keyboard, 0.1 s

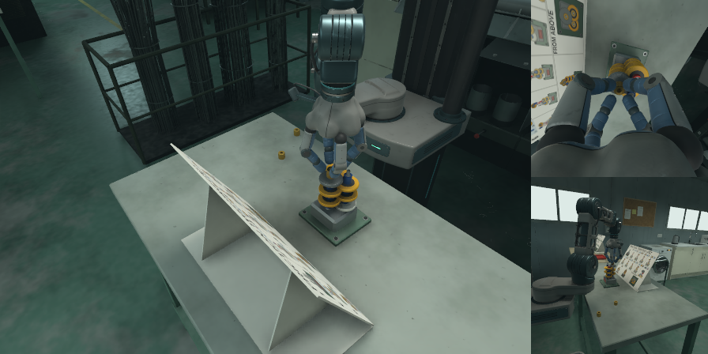R 109 470 578, 0 100 0, 100 0 8, 23, tips 0 -21 157, 21 0 157, 0 21 157, -21 0 158. Base. Camera 1503, -4 65 76, 100 6 0

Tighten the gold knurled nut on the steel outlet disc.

> f2 q12
